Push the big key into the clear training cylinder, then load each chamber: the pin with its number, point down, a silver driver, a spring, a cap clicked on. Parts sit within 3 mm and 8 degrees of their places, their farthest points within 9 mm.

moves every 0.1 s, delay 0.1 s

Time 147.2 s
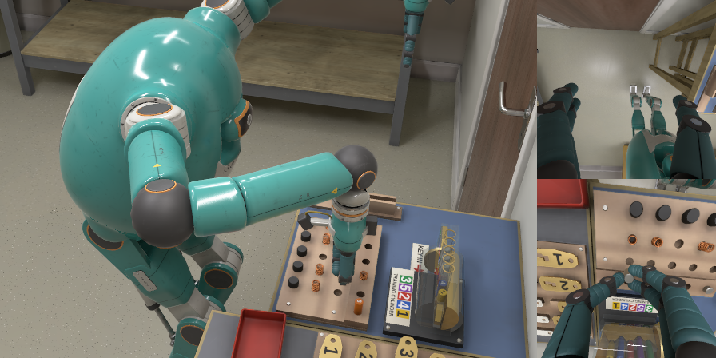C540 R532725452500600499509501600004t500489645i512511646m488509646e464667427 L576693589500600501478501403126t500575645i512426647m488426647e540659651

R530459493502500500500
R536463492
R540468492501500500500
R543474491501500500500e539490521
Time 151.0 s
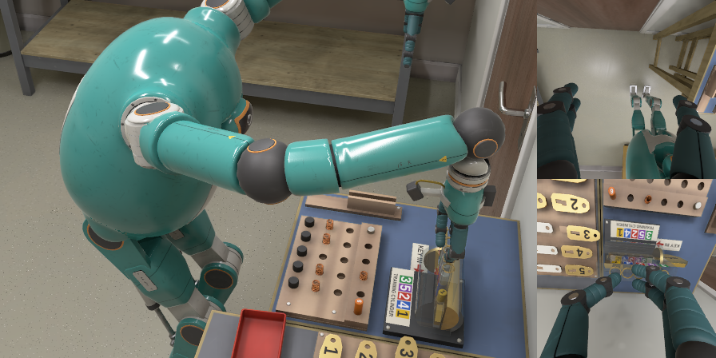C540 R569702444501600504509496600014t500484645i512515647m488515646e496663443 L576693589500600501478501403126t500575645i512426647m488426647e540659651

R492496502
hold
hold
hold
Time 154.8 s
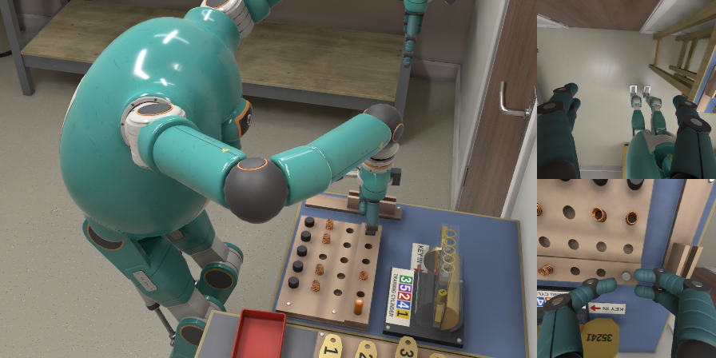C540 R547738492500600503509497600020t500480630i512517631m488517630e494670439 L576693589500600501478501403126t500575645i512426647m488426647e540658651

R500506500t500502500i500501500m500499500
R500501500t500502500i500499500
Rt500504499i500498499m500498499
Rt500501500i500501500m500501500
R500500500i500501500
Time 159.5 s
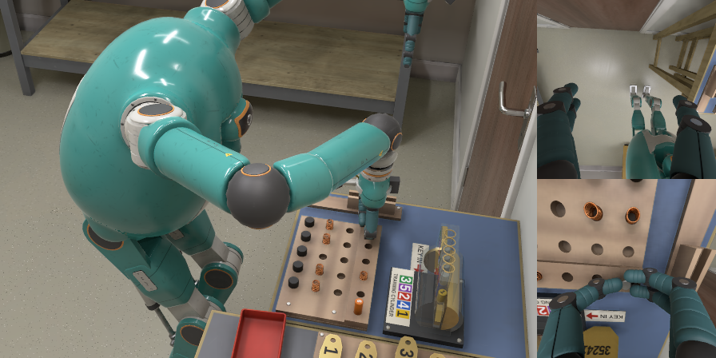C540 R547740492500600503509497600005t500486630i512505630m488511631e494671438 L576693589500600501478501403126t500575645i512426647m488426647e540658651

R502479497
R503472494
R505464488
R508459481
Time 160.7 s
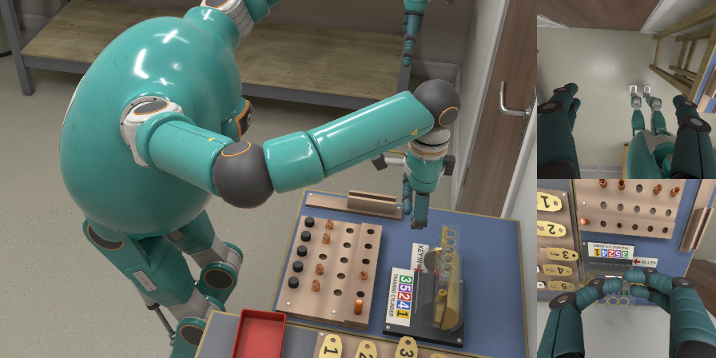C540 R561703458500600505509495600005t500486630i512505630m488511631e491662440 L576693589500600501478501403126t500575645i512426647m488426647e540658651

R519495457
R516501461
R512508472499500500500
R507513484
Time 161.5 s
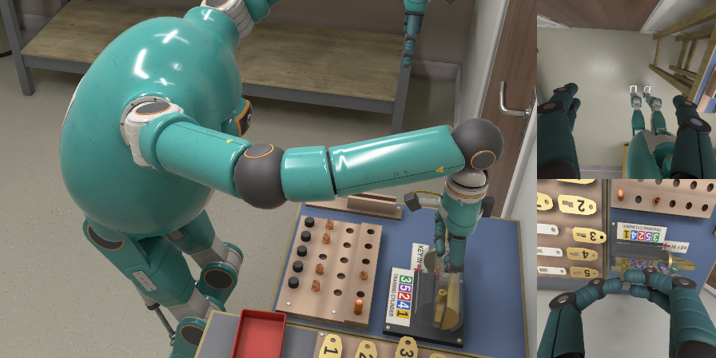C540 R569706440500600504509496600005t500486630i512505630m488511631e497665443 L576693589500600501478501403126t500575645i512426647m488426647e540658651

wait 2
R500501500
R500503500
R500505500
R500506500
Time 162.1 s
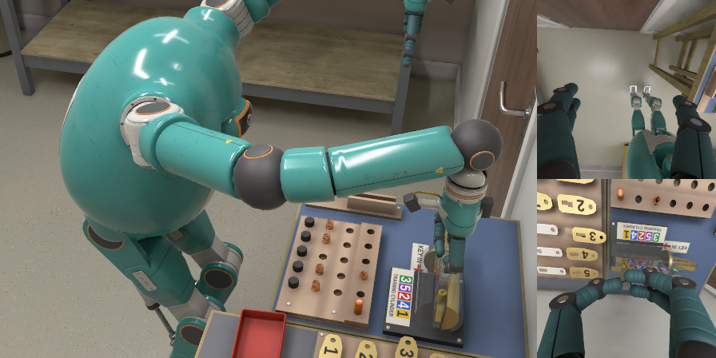C540 R569707440500600504509496600005t500486630i512505630m488511631e496666442 L576693589500600501478501403126t500575645i512426647m488426647e540658651

R500506500m500497499
R500506500
R500505500
R500505500
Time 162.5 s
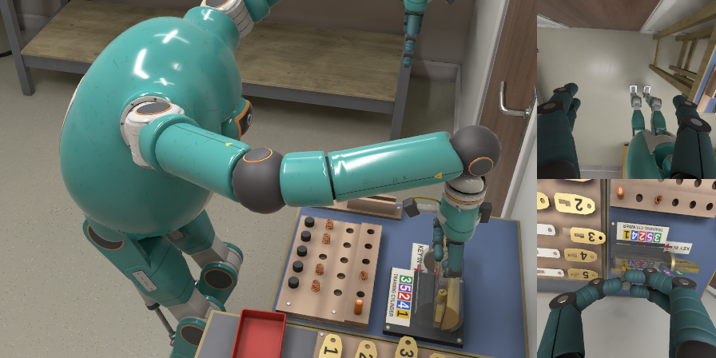C540 R569709440500600504509496600005t500487630i512505630m488511631e496667441 L576693589500600501478501403126t500575645i512426647m488426647e540658651

R500505501
hold
hold
hold
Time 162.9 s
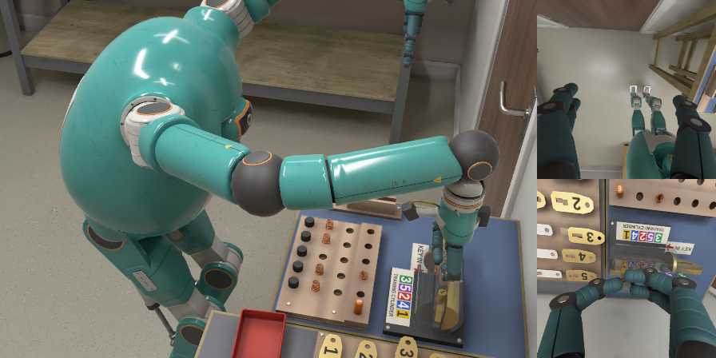C540 R569711440500600504509496600005t500487630i512505630m488511632e496667441 L576693589500600501478501403126t500575645i512426647m488426647e540658651

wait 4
Rt500501499m500499499
Rt500501500m500499500
Rt500498500i500502500m500502500
Rt500497500i500503500m500503500
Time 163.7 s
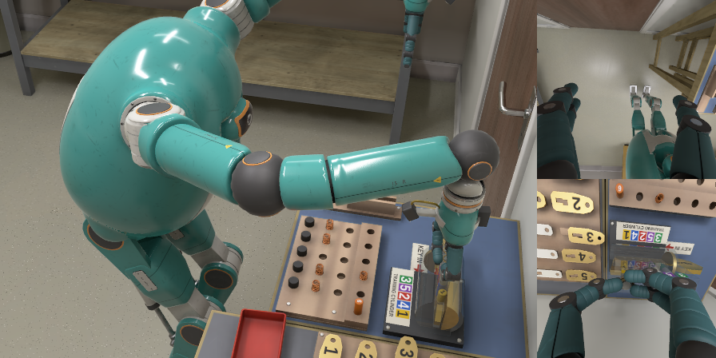C540 R569711440500600504509496600005t500487630i512505630m488512632e496667441 L576693589500600501478501403126t500575645i512426647m488426647e540658651

Rt500495500i500505500m500505500
Ri500510501m500505500
Ri500509501
Rm500502499
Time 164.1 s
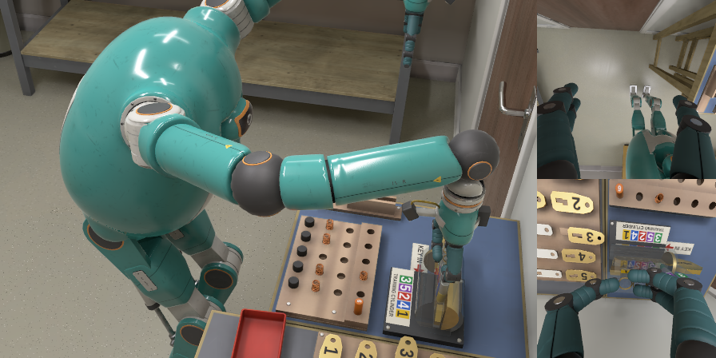C540 R569711440500600504509496600017t500482630i512514630m488517632e496667441 L576693589500600501478501403126t500575645i512426647m488426647e540658651

hold
Rm500500499
R499497501i500501500
R497492502e498493501
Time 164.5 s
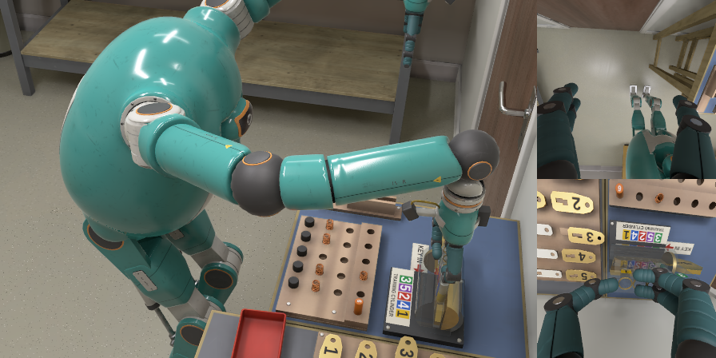C540 R569710440500600504509496600018t500481630i512516631m488517631e496667441 L576693589500600501478501403126t500575645i512426647m488426647e540658651

R490489508
R479491516
R470497522
R464508526
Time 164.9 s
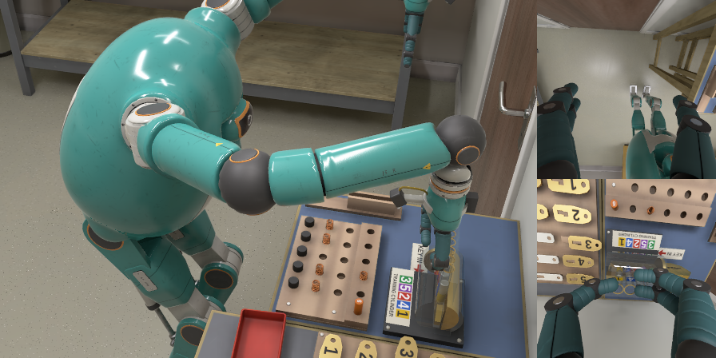C540 R561707446501600503509497600019t500481630i512517631m488517631e488664437 L576693589500600501478501403126t500575645i512426647m488426647e540659651

R464518527
R466525526e473502486
R470532523
R474537519
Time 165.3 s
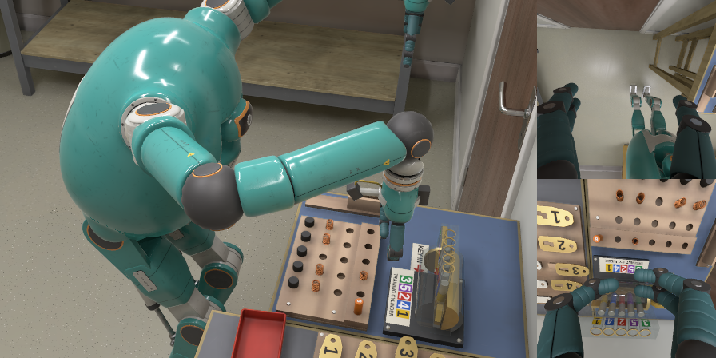C540 R547717457501600503509497600019t500481630i512517631m488517631e477666431 L576693589500600501478501403126t500575645i512426647m488426647e540658651

R480541514
R487540510
R493536506
R497528503
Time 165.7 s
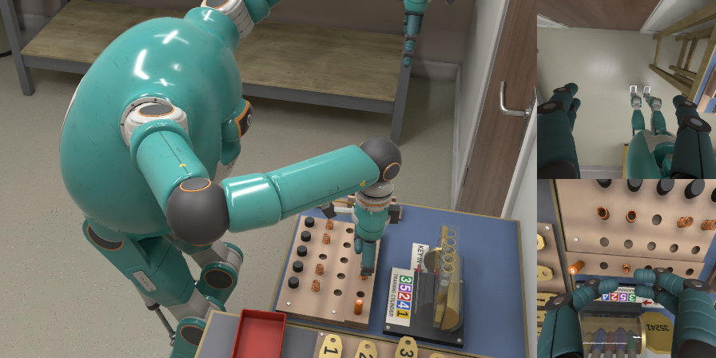C540 R540734462500600503509497600019t500481630i512517631m488517631e473670428 L576693589500600501478501403126t500575645i512426647m488426647e540659651

R498518501
R499509500
R500503500
hold
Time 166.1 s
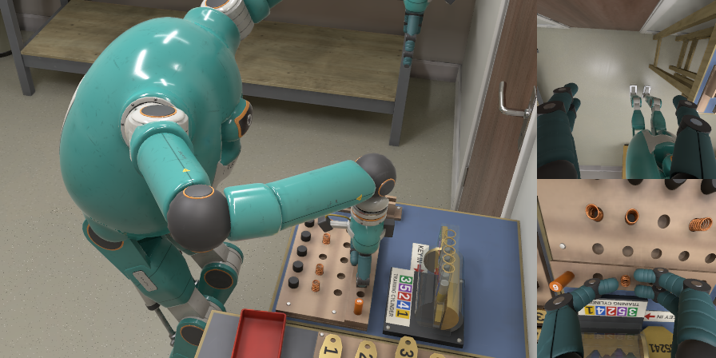C540 R540739462500600503509497600019t500481630i512517631m488517631e474672428 L576693589500600501478501403126t500575645i512426647m488426647e540659651

hold
R500500500
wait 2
R500501500
R500503500
R500505500
R500505500
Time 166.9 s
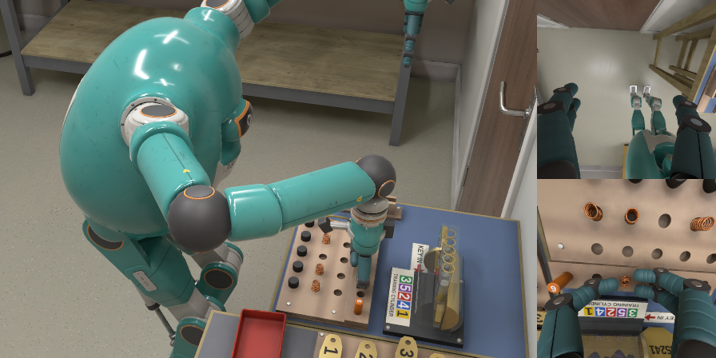C540 R540740462500600503509497600019t500481630i512517631m488517631e474672428 L576693589500600501478501403126t500575645i512426647m488426647e540659651

R500505500
R500505500
R500505500
R500505500
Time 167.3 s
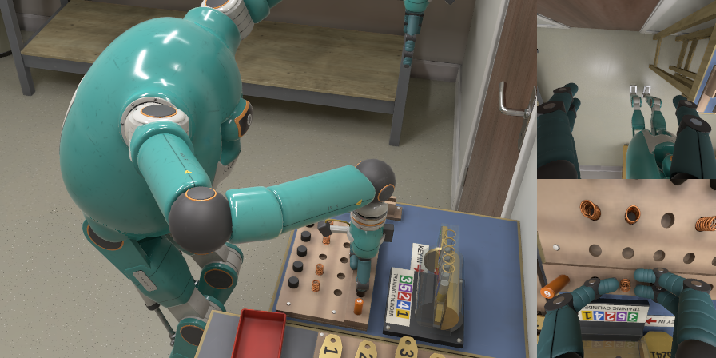C540 R540742462500600503509497600019t500481630i512517631m488517631e474673428 L576693589500600501478501403126t500575645i512426647m488426647e540659651

R500504500
R500500500
hold
hold
hold
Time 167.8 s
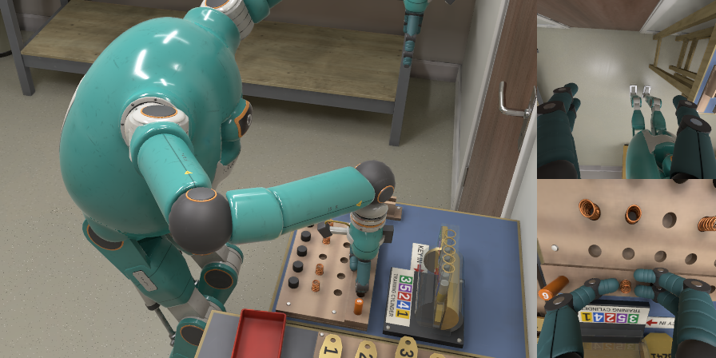C540 R540743462500600503509497600018t500482629i512517631m488517631e474673427 L576693589500600501478501403126t500575645i512426647m488426647e540659651

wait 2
R500497500
R500495500t500504500i500496500m500496500
R500496500t500505500i500495500m500495500
Rt500505500i500495500m500495500
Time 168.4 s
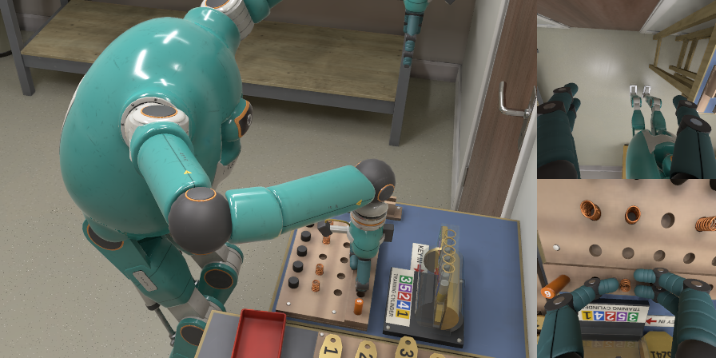C540 R540741462500600503509497600013t500484630i512514631m488515631e474673427 L576693589500600501478501403126t500575645i512426647m488426647e540659651

Rt500504500i500495500m500495500
Rt500503500i500495500m500495500
Rt500498500i500495500m500498500
Ri500495500m500501500
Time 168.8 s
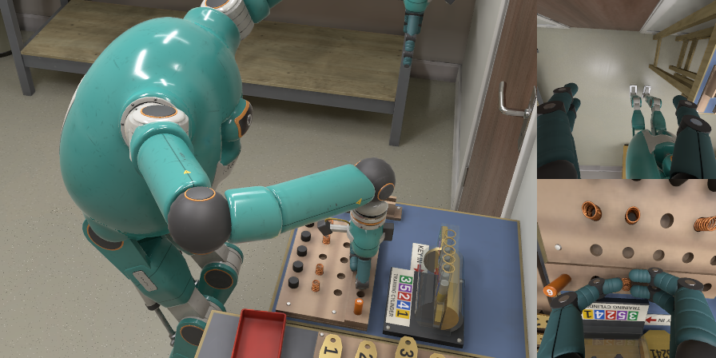C540 R540741462500600503509497600007t500487630i512510631m488511631e474673427 L576693589500600501478501403126t500575645i512426647m488426647e540659651

Rt500501499i500500499m500499500
R500499500t500503498i500500499m500498499
R500496500t500503499
R501494500
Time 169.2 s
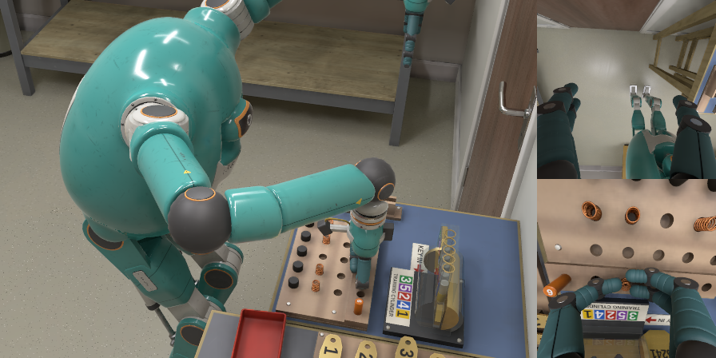C540 R540741462500600503509497600006t500486629i512508630m488511631e474673427 L576693589500600501478501403126t500575645i512426647m488426647e540659651

R500496500
R500498500
hold
hold
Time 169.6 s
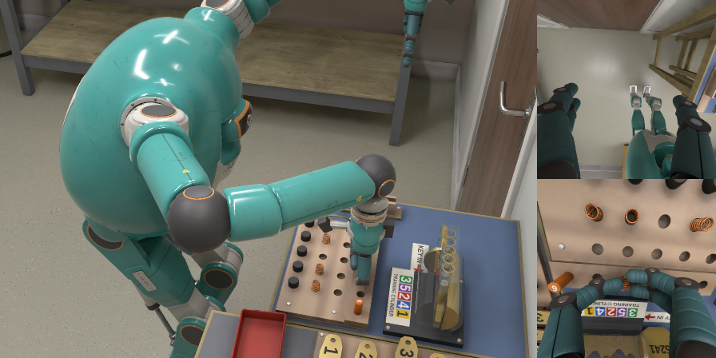C540 R540739462500600503509497600005t500487629i512508630m488511631e474672428 L576693589500600501478501403126t500575645i512426647m488426647e540659651

hold
Rt500501500
Rt500499500i500502500m500501500
Rt500496500i500506500m500505500
Rt500494501i500509501m500507501
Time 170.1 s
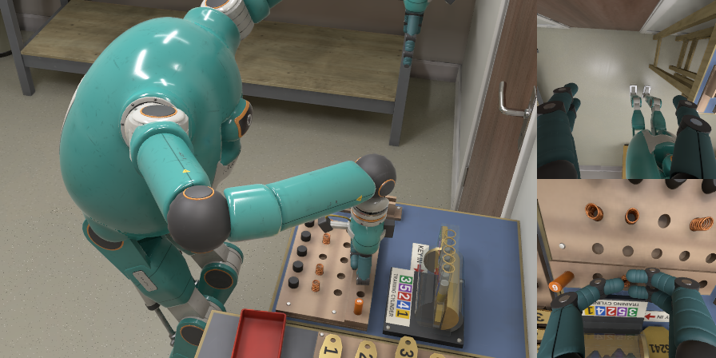C540 R540739462500600503509497600006t500487629i512509630m488510630e474672428 L576693589500600501478501403126t500575645i512426647m488426647e540659651

Rm500507501
Rt500497500
Rm500502500
hold
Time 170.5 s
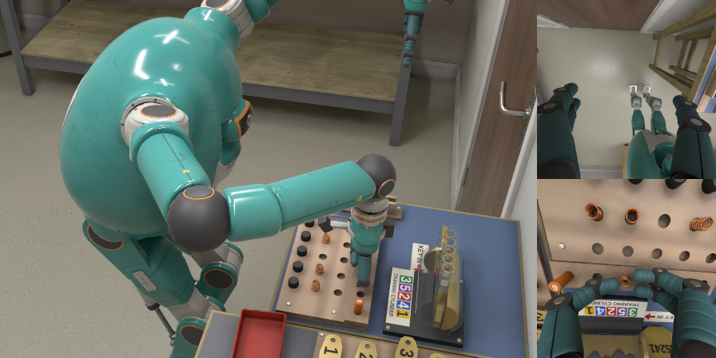C540 R540739462500600503509497600017t500482629i512517631m488517631e474672428 L576693589500600501478501403126t500575645i512426647m488426647e540659651

R500501500
R500502500
R500504500
R500505500
R500505500
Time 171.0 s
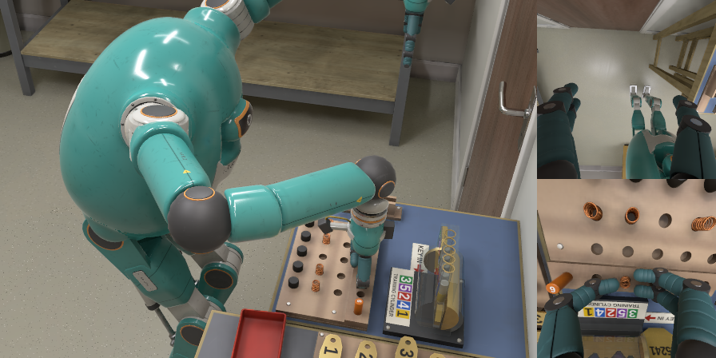C540 R540741462500600503509497600018t500482629i512517631m488517631e474673427 L576693589500600501478501403126t500575645i512426647m488426647e540659651

R500505500
R500505500
R500505500
R500504500
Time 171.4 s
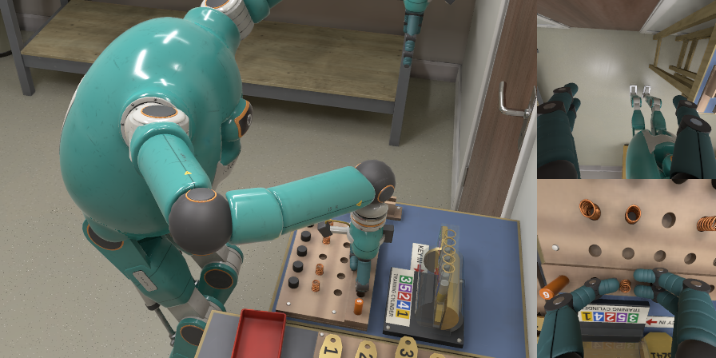C540 R540743462500600503509497600017t500482629i512517631m488517631e474673427 L576693589500600501478501403126t500575645i512426647m488426647e540659651

R500500500
hold
Rt500499501
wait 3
R501497499501500500500
R501495498t500504501i500496500m500496500
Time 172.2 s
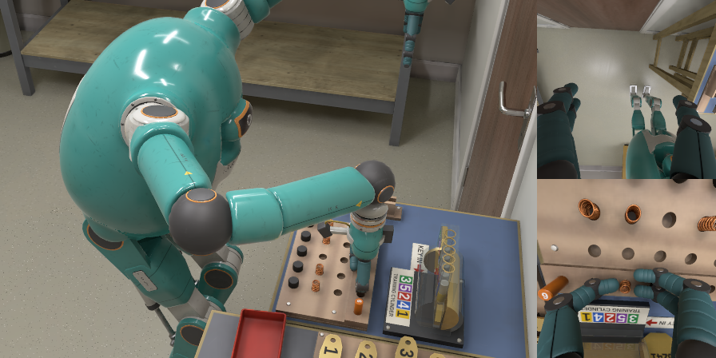C540 R540743462500600503509497600018t500482629i512517631m488517631e474673427 L576693589500600501478501403126t500575645i512426647m488426647e540659651

Rt500505500i500495500m500495500
R500499500t500505500i500495500m500495500
Rt500504500i500495500m500495500
Rt500503500i500495500m500495500
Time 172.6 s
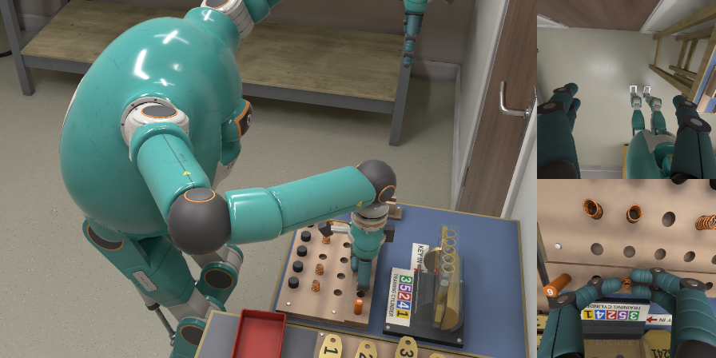C540 R540741462500600504509496599009t500486630i512512631m488512631e474673427 L576693589500600501478501403126t500575645i512426647m488426647e540659651

Rt500498500i500495500m500499500
Ri500495500m500500499
Rt500501499i500500499m500498499
R500500500t500503499i500500499
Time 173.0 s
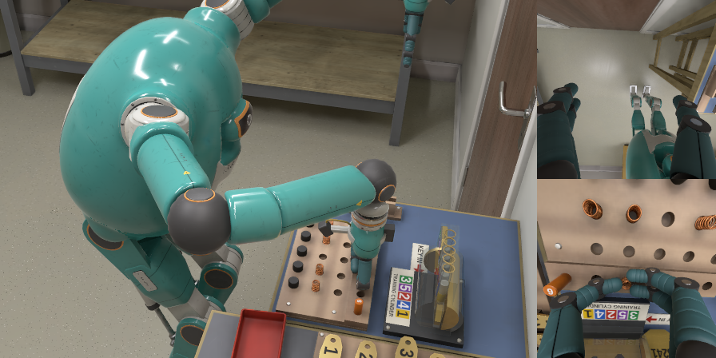C540 R540741462500600504509496600007t500485630i512507631m488511631e474673427 L576693589500600501478501403126t500575645i512426647m488426647e540659651

R500496500
R500494500m500497499
R500495500
hold
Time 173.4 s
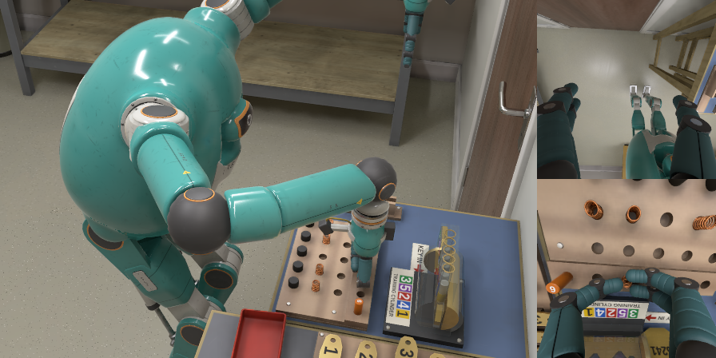C540 R540740462500600504509496600005t500487630i512507630m488511631e473673427 L576693589500600501478501403126t500575645i512426647m488426647e540659651

hold
hold
R500494500
R500487500
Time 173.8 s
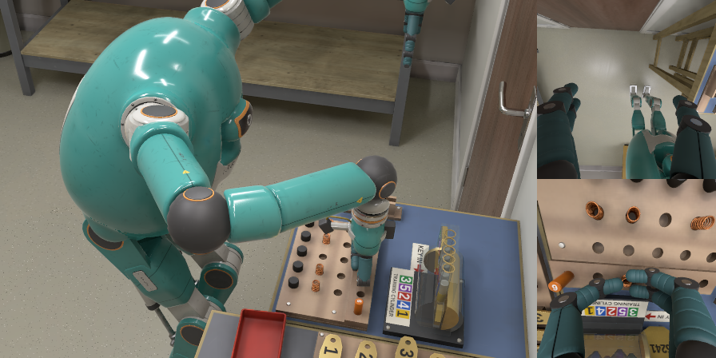C540 R540739462500600504509496600005t500487630i512507630m488511631e473673427 L576693589500600501478501403126t500575645i512426647m488426647e540659651

R502477500t500502499
R505469499i500499500
R510461499t500503500i500497500m500497500
R508472499t500504501i500497501m500496501
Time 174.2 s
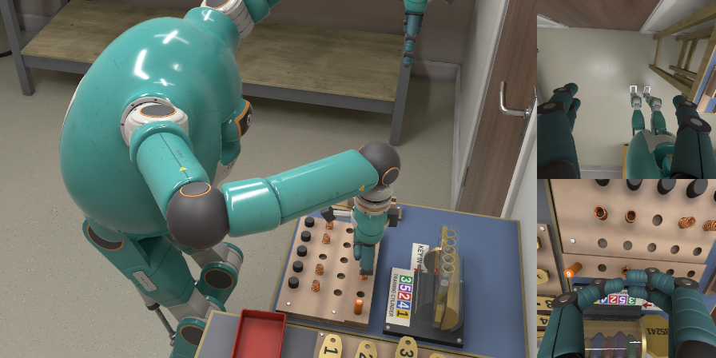C540 R542728462500600504509496600002t500489629i512507630m488508630e474670429 L576693589500600501478501403126t500575645i512426647m488426647e540659651

R504489500t500504501
Rt500504500m500497500
Rt500501499i500499499m500499499
R497506500t500498499i500501499m500501499
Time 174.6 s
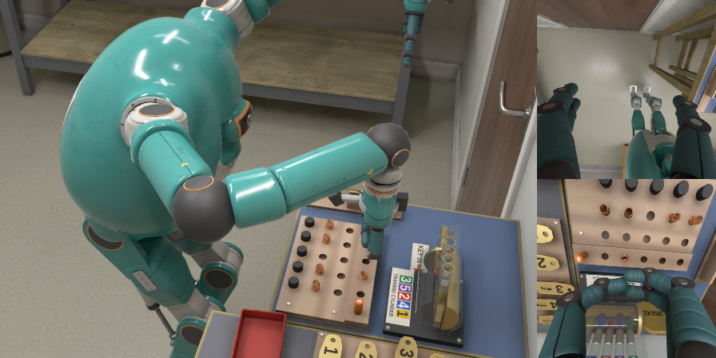C540 R543723462500600504509496600000t500493630i512505631m488505631e475669429 L576693589500600501478501403126t500575645i512426647m488426647e540659651

R494515501t500494500i500506500m500507500
R493524501t500490500i500511500m500511500
R493528501t500491501i500511501m500511501
R495527501i500508500m500508500
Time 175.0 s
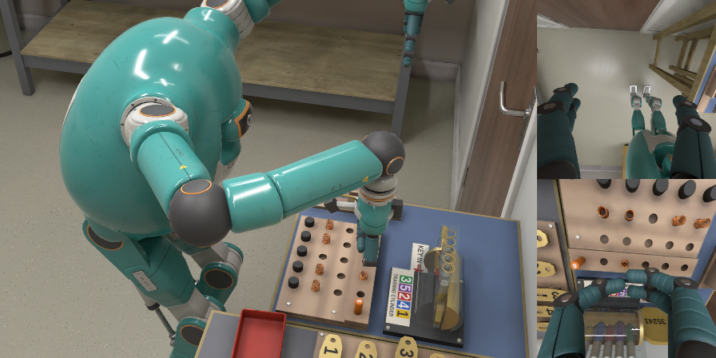C540 R541730462500600504509496600008t500487629i512511630m488511630e473672428 L576693589500600501478501403126t500575645i512426647m488426647e540659651

R497524501t500497500m500504500
R499516500
R499508500
hold
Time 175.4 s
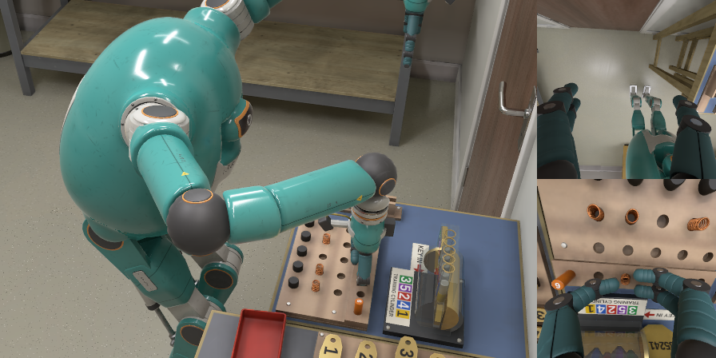C540 R540739462500600504509496600018t500482629i512517630m488517631e473674427 L576693589500600501478501403126t500575645i512426647m488426647e540659651

R500501500499500500500
hold
hold
hold
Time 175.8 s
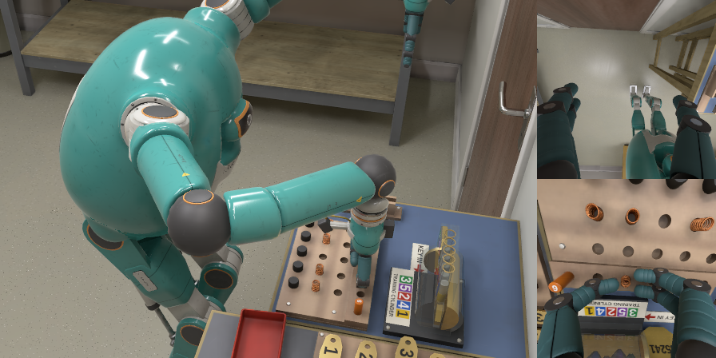C540 R540739462500600503509497600018t500482629i512517630m488517631e474674427 L576693589500600501478501403126t500575645i512426647m488426647e540659651

R500501500
R500503500
R500505500
R500505500
R500505500
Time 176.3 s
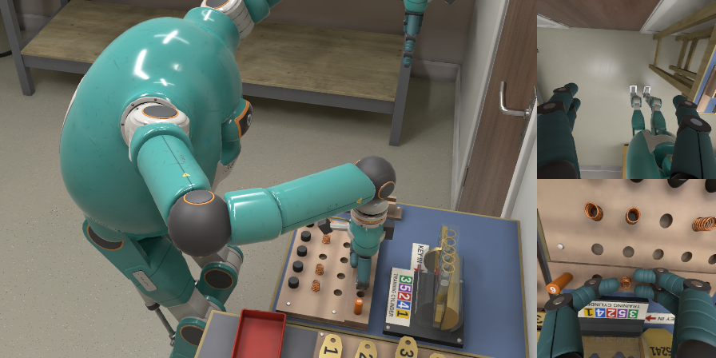C540 R540741462500600503509497600018t500482629i512517630m488517631e474674427 L576693589500600501478501403126t500575645i512426647m488426647e540659651

R500505500
R500505500
R500505500
hold
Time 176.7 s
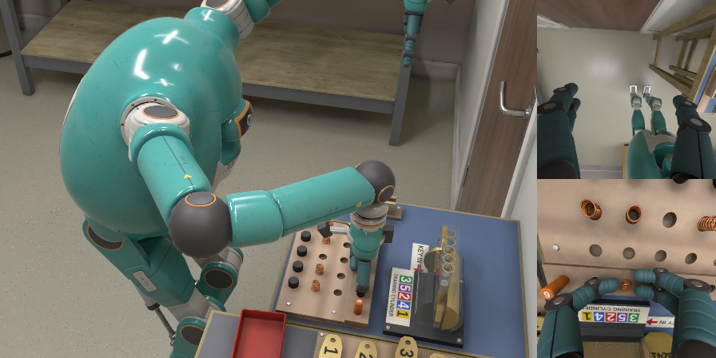C540 R540743462500600503509497600018t500482629i512517630m488517631e474675427 L576693589500600501478501403126t500575645i512426647m488426647e540659651

R500500500
hold
Rt500499501
hold
R500500500
Rt500500501
R500499500
R500497500t500500501
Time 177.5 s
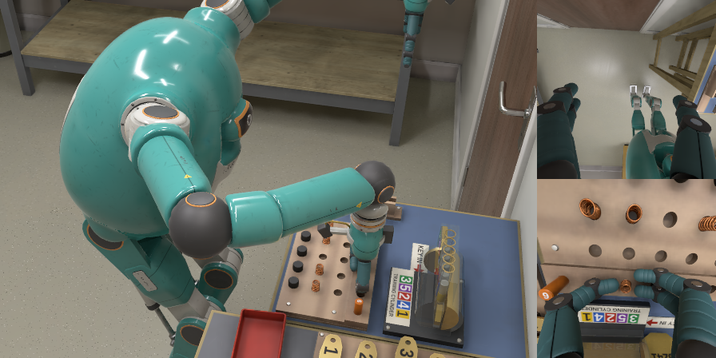C540 R540743462500600503509497600018t500482629i512517630m488517630e474675427 L576693589500600501478501403126t500575645i512426647m488426647e540659651

R500495500501500499500t500505500i500495500m500495500
hold
R500499500500500500500m500495500
Rt500504500i500495500m500495500
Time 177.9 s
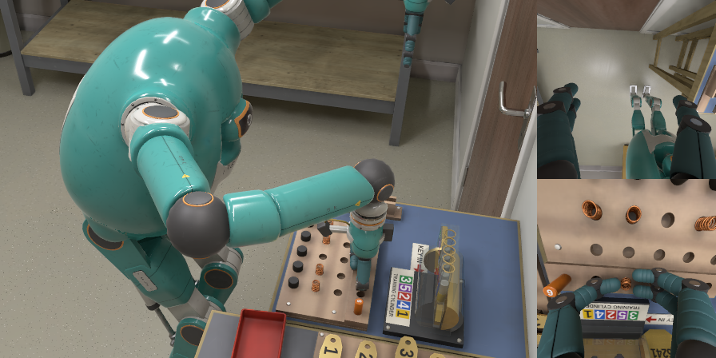C540 R540741462501600504509496600011t500486630i512513630m488513631e473675427 L576693589500600501478501403126t500575645i512426647m488426647e540659651

Ri500495500m500495500
Rt500498500i500495500m500499500
Ri500495500m500500499
Rt500501499i500498500m500499499
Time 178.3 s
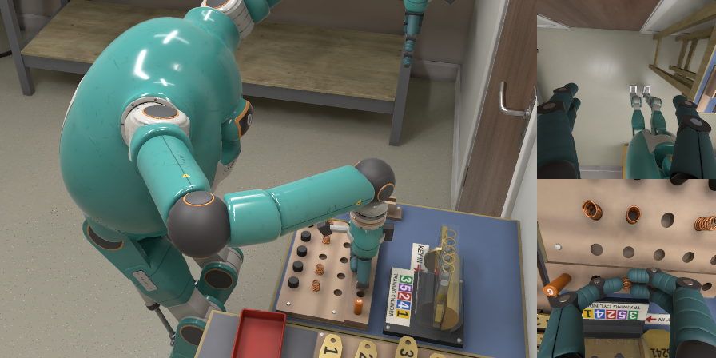C540 R540741462501600504509496600007t500486630i512508630m488511631e473675427 L576693589500600501478501403126t500575645i512426647m488426647e540659651

Rt500503499i500500499m500498499
hold
R500499500
R500496500
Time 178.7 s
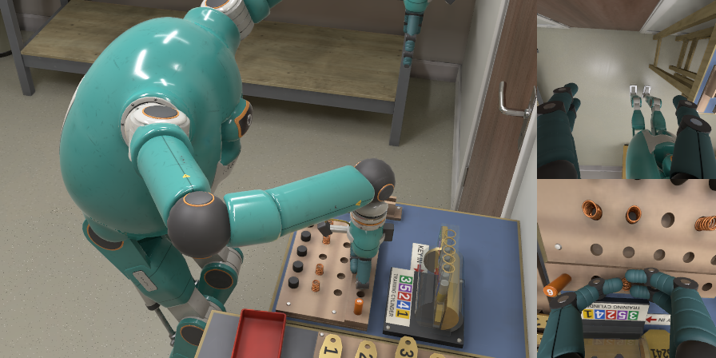C540 R540741462500600504509496600006t500487630i512507630m488511631e473675427 L576693589500600501478501403126t500575645i512426647m488426647e540659651

R500494500m500497499
hold
hold
hold
